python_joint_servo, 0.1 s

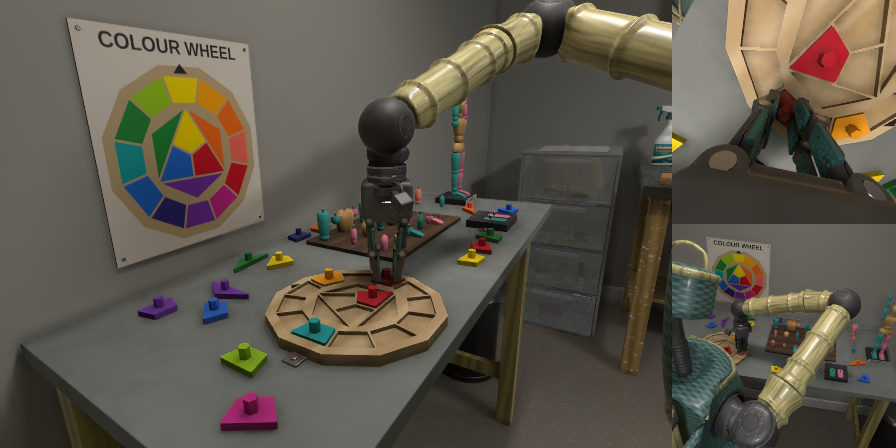R joints 113 12 70 115 -75 -67 -44, 536 157 42, 0 0 -100, 63 78 0, 22. Torso joints 511. Base. Camera 62 570 297, 80 -53 -27, -56 -83 -4
arm.servo_j([1.972, 0.201, 1.218, 2.007, -1.306, -1.174, -0.775])
arm.gripper.move(0.022)
torso.move(0.511)
base.move(0.000, 0.000, 0.000)

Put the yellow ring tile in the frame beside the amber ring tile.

arm.servo_j([1.992, 0.210, 1.230, 2.011, -1.282, -1.184, -0.789])
